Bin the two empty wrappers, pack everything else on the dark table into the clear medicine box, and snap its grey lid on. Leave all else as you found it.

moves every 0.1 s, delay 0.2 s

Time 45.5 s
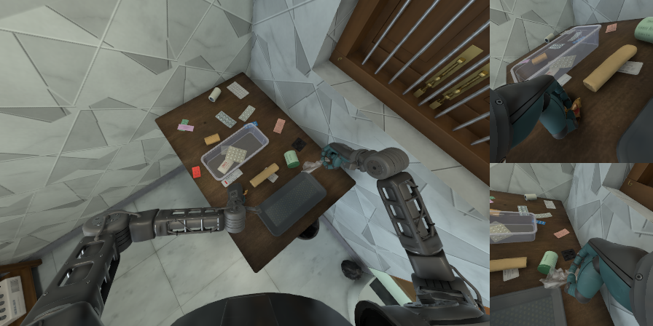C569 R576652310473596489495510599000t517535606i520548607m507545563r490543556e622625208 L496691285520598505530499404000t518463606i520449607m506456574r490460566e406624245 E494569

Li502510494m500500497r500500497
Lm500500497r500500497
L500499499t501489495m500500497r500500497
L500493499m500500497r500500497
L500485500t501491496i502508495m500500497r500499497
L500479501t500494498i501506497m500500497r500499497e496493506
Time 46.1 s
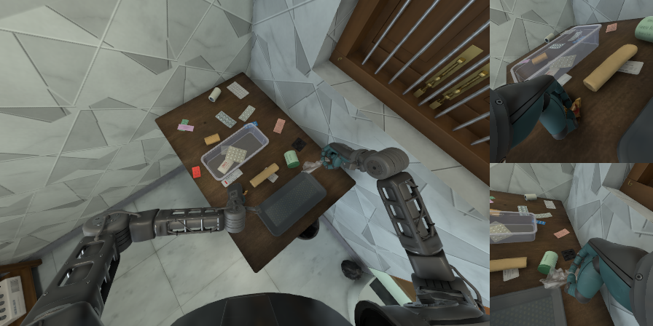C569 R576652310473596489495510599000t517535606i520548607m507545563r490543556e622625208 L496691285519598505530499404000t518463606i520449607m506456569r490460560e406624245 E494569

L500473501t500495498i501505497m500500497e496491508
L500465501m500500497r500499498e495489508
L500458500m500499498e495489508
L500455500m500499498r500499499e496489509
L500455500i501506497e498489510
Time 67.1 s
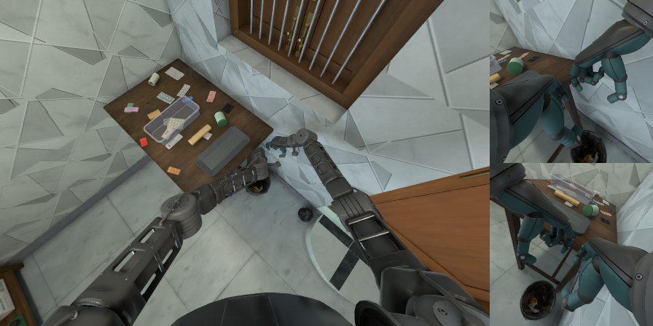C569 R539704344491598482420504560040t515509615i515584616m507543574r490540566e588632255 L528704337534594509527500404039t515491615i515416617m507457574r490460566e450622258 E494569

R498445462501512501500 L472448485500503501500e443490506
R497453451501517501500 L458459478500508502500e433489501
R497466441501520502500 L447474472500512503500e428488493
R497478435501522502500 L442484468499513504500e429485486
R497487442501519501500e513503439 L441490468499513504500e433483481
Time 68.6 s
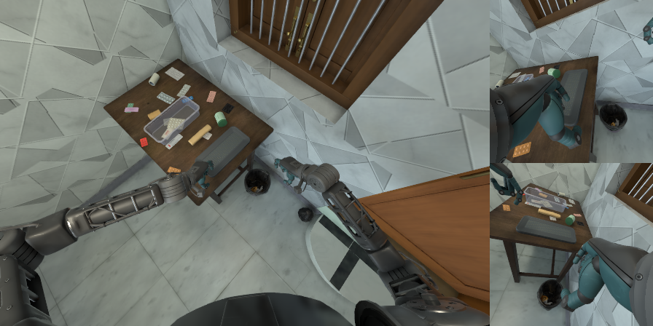C569 R538673303482598492456500590040t515509615i515584616m507543574r490540566e610635212 L456674298521598497480501402039t515491615i515416617m507457574r490460566e369592227 E494569

L491500495
L498500499
hold
hold
hold
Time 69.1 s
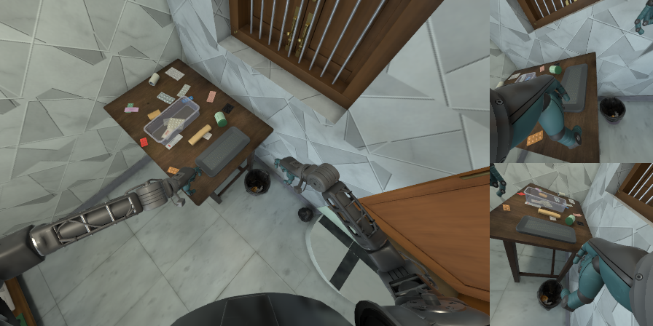C569 R538673303482598491456500590040t515509615i515584616m507543574r490540566e610635212 L448673294520598496475501403039t515491615i515416617m507457574r490460566e366589222 E494569

hold
B502502497
B506505493
B511509486
B515512481
B519516475
B523521469
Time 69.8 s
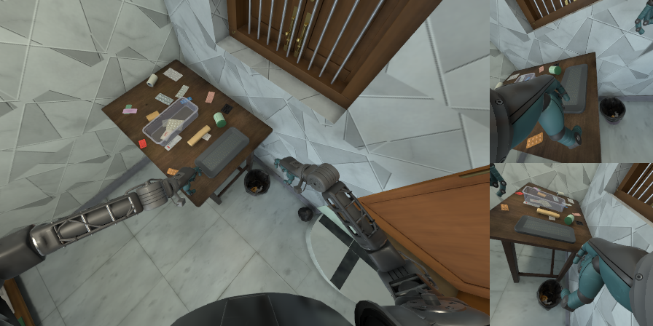C569 R538673303482598492456500590040t515509615i515584616m507543574r490540566e609635212 L448673294520598496475501403039t515491615i515416617m507457574r490460566e365589224 E494569

B527525463
B530529459
B533534455
B536539450
B538544446
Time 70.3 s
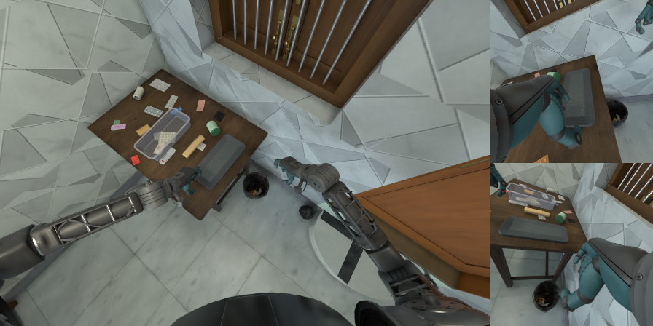C569 R538673303482598492456500590040t515509615i515584616m507543574r490540566e610635212 L449673294520598496475501403039t515491615i515416617m507457574r490460566e366589223 E494569

B539549442
B540554439
B540558436
B539563435
B537567433
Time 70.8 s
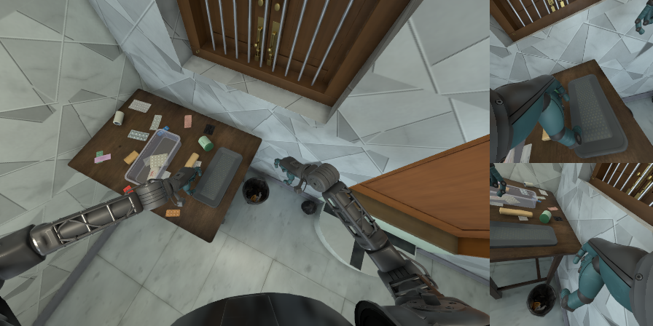C569 R538673303482598491456500590040t515509615i515584616m507543574r490540566e607635211 L448673294520598496475501403039t515491615i515416617m507457574r490460566e363589227 E494569

B535570431
B532573430
B529575430
B525576431
B521575431
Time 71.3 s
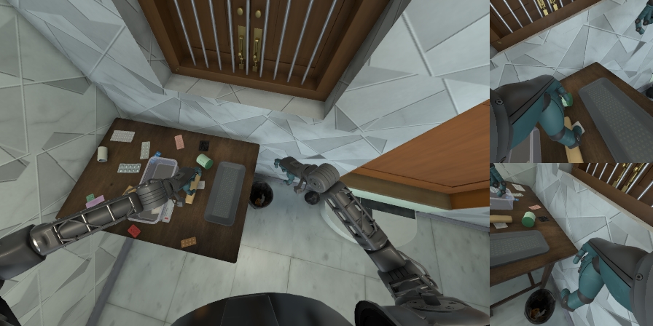C569 R538673303482598492456500590040t515509615i515584616m507543574r490540566e606635210 L449673294520598496475501403039t515491615i515416617m507457574r490460566e363589227 E494569

B517574433
B513573434
B509570437
B505567439
B502562442
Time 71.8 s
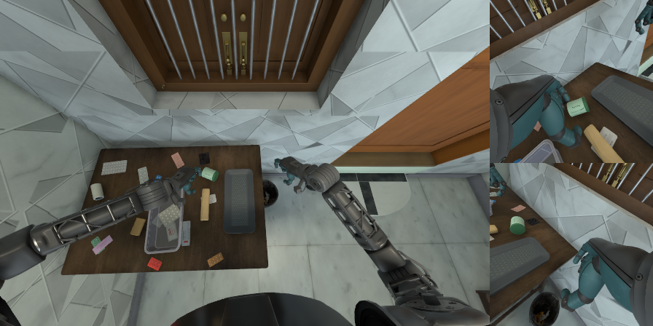C569 R538673303482598492456500590040t515509615i515584616m507543574r490540566e610635212 L448673294520598496475501403039t515491615i515416617m507457574r490460566e366589223 E494569

B500558446
B498552450
B496547455
B495542459
B495536464
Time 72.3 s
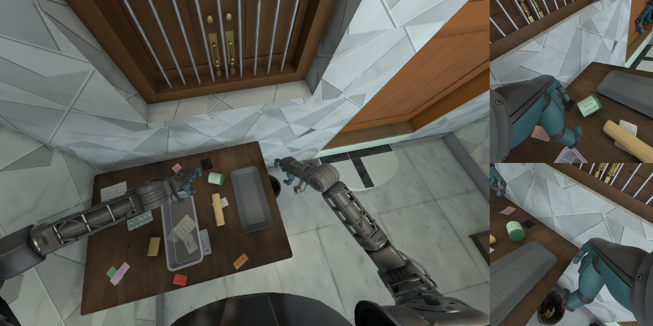C569 R538673303482598492456500590040t515509615i515584616m507543574r490540566e610635212 L448673294520598496475501403039t515491615i515416617m507457574r490460566e366589223 E494569

B494530469
B495524475
B496519481
B497513486
B498507492
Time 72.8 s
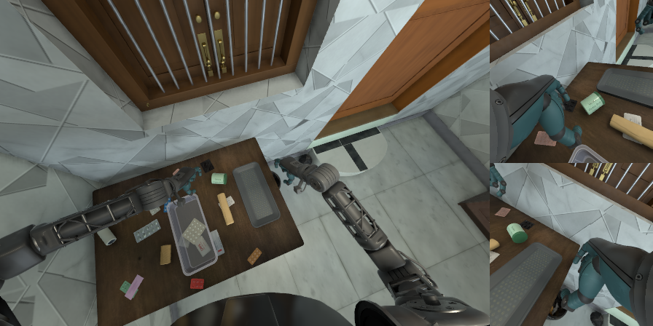C569 R538674303482598491456500590040t515509615i515584616m507543574r490540566e609635211 L448673294520598495475500403039t515491615i515416617m507457574r490460566e365589223 E494569

hold
hold
hold
hold
hold
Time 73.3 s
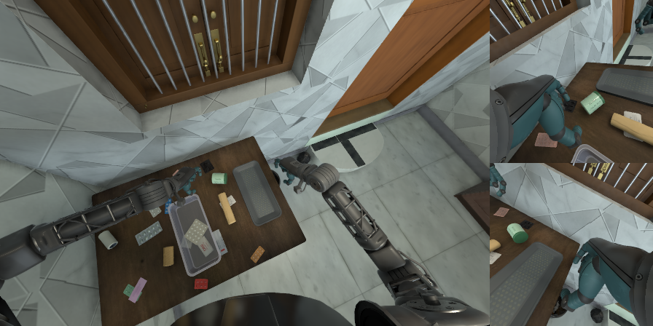C569 R538673303482598492456500590040t515509615i515584616m507543574r490540566e610635212 L448673294520598496475501403039t515491615i515416617m507457574r490460566e366589223 E494569

Le500505496
Le501511491
Le501515487
Le502516487
Le503517487
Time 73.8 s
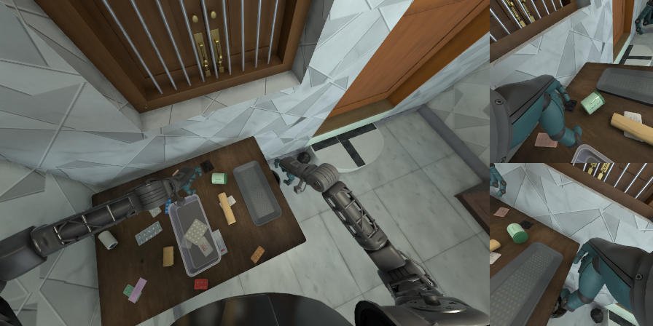C569 R538673303482598491456500590040t515509615i515584616m507543574r490540566e610635212 L448673294520598496475501403039t515491615i515416617m507457574r490460566e366593220 E494569

Le503516487
Le504517487
Le505518487
L501500500e506519486
Le507519485
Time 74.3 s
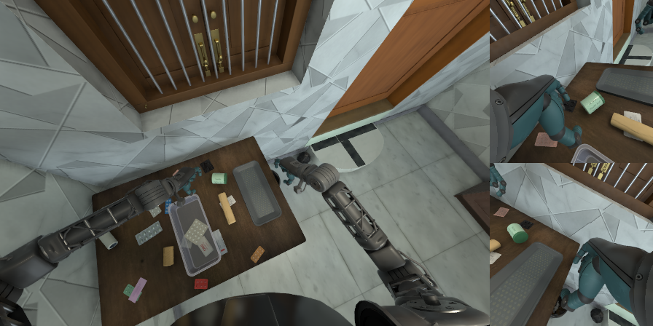C569 R538673303482598491456500590040t515509615i515584616m507543574r490540566e610635212 L448673294520598496475501403039t515491615i515416617m507457574r490460566e368601213 E494569

Le509521485
Le510521484
Le512523483
Le515525482
Le518527481
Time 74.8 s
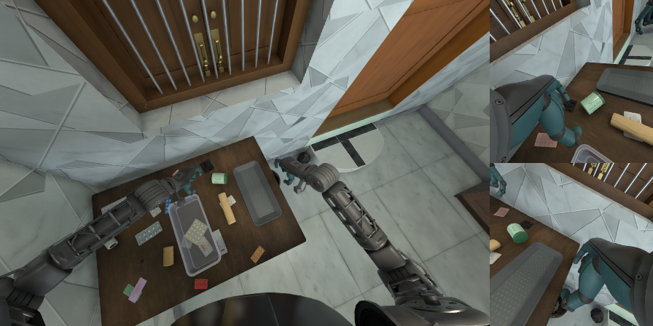C569 R538673303482598491456500590040t515509615i515584616m507543574r490540566e610635212 L448673294520598496475501403039t515491615i515416617m507457574r490460566e373611206 E494569

L501500500e521527481
Le524528481
Le527529481
Le531530481
Le535529482
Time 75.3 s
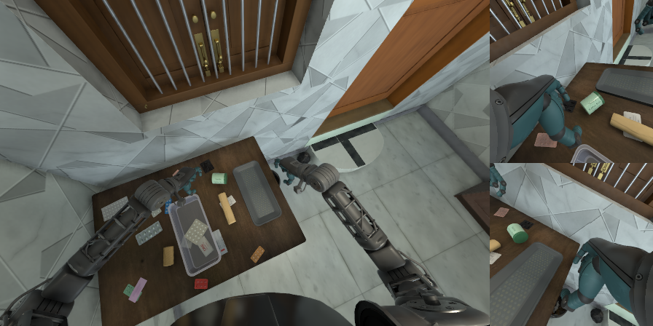C569 R538674303482598491456500590040t515509615i515584616m507543574r490540566e610635212 L448673294520598496475501403039t515491615i515416617m507457574r490460566e383625196 E494569

Le539528483
Le542527485
Le537521489
hold
L500500500
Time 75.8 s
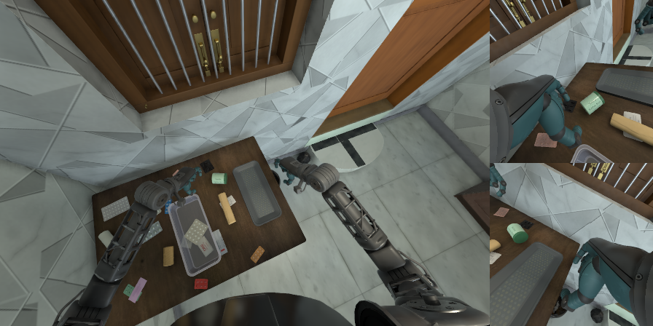C569 R538673303482598491456500590040t515509615i515584616m507543574r490540566e610635212 L448673294520598496475501403039t515491615i515416617m507457574r490460566e402638188 E494569

hold
hold
hold
R497501490500499501500t500504495i501495493 L490500498500498500500t500502503i501497503
R493503478499497501500t501505493 L478501495500496500500
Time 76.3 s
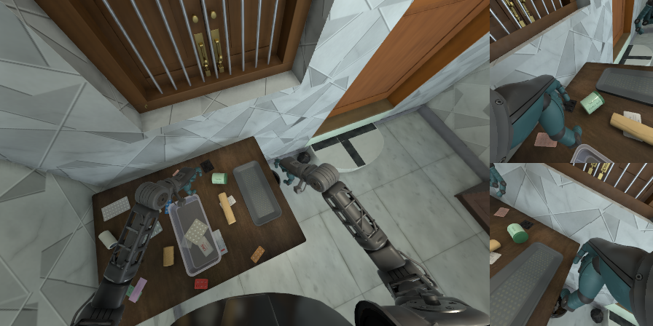C569 R538674303482598491456500590040t515509615i515584616m507543574r490540566e610635212 L448673294520598496475501403039t515491615i515416617m507457574r490460566e403639188 E494569

R487505459498494502500t501505493i501496493 L461504490499492500500t500502503i500498502
R483507446497492503500t501504496i501496497 L448505487499490500500e489488474
R481508437496491504500t500504498i500496499 L439505486499488499500
R480509434496491504500t500502500i500499500 L436506485499487499500
R480508434496491504500t500506498i500495498m500500498r500500498 L435506485499486500500
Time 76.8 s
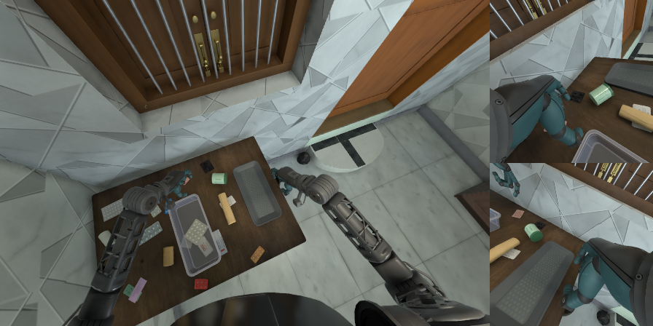C569 R533675286480597487449501586029t516516607i516577608m507543574r490540566e614631200 L432675290520598497486500401043t515493619i515413620m507457574r490460566e398634178 E494569

R480508435496490504500t500502499i500498499m499500500r501500500 L434506485499487500500
R480508435496490504500t501505498i501494498m500500498r500500499 L435505485499487500500
R480508435497490504500t501498500i500501501m500500501r500500501 L435506485499487500500
R480508434496491503500t500498500 L435506485499487500500
R480509434496491503500 L435506484499487500500
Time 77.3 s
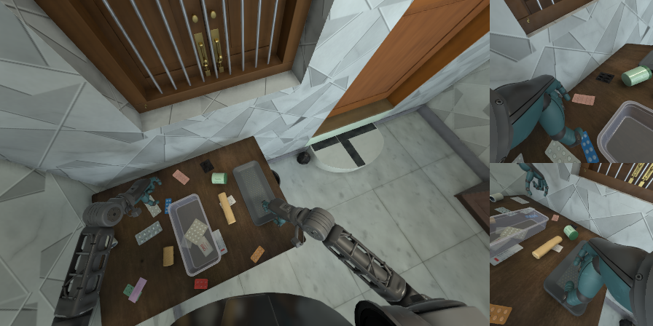C569 R522679253476595478436502577021t516522606i517571606m506543573r490540565e618622185 L399677283522598501509498400043t515493619i515413620m507457574r490460566e394626168 E494569

R480513438496491504500e499488479 L435505485499487501500
R483519444497491504500e498491485 L435506485499486501500
R489530461497493503500e495499492 L436506485499486500500
R494538478e492507498 L436507485499487500500
R497538493e492511503 L439510486499487500500
